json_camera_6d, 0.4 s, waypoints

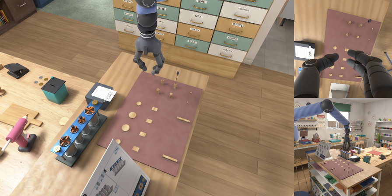R 11 -139 947, 5 61 79, 97 17 -19, 24, tips 0 -24 177, 15 22 178, -15 22 178. Base. Camera 909, 2 -63 -77
{"arm": {"position": [0.011, -0.139, 0.947], "rotation": [0.248, -0.773, 0.584, 0.968, 0.169, -0.187], "gripper": 0.024, "thumb": [0.000, -0.024, 0.177], "index": [0.015, 0.022, 0.178], "middle": [-0.015, 0.022, 0.178]}, "base": [0.000, 0.000, 0.000]}

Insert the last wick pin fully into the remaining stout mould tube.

{"arm": {"position": [0.147, -0.201, 1.012], "rotation": [0.405, -0.725, 0.558, 0.913, 0.289, -0.287], "gripper": 0.024, "thumb": [0.000, -0.024, 0.176], "index": [0.015, 0.022, 0.178], "middle": [-0.015, 0.022, 0.178]}, "base": [0.000, 0.000, 0.000]}
